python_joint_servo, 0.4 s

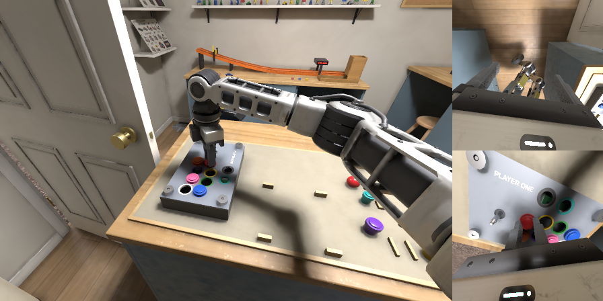R joints 82 23 -77 72 80 -98 134, 539 -129 76, 0 -1 -100, -100 -4 0, 23. L joints 110 95 -80 133 -69 113 -93, 250 359 195, 0 0 -100, 71 -70 0, 110. Torso joints 389. Base. Camera 122 -30 418, 76 -27 -59, -34 -94 0
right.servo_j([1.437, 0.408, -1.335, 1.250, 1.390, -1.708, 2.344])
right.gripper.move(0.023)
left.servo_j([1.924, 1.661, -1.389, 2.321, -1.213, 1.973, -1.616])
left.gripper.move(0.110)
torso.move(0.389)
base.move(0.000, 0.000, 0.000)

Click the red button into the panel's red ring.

right.servo_j([1.439, 0.404, -1.335, 1.247, 1.391, -1.709, 2.344])
right.gripper.move(0.038)
left.servo_j([1.923, 1.662, -1.390, 2.322, -1.215, 1.971, -1.617])
